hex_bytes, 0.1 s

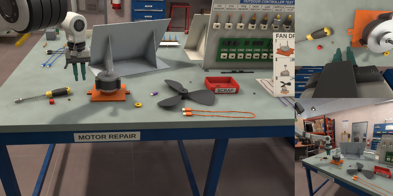R -264 492 993, 1 100 0, 95 0 30, 19. Base. Camera 1479, 2 51 86, 100 -4 0

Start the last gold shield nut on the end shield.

8077A68528007FF722CBD800800800
